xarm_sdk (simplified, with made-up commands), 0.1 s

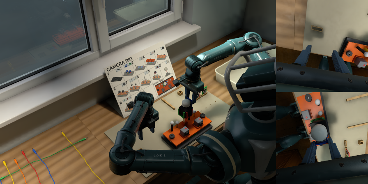R 396 -28 218, 0 0 -100, 100 0 0, 33. L 402 242 160, 0 0 -100, 1 -100 0, 58. Base. Camera -318 773 1188, 62 -43 -65, -61 -79 -5
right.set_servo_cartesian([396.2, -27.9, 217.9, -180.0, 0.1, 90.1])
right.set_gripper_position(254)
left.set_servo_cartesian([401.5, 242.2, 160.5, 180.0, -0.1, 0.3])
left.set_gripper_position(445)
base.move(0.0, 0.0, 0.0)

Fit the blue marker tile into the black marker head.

right.set_servo_cartesian([396.2, -27.9, 212.9, -180.0, 0.0, 90.0])
right.set_gripper_position(190)
left.set_servo_cartesian([401.5, 242.3, 160.5, 180.0, -0.1, 0.3])
base.move(0.1, 0.1, 0.0)
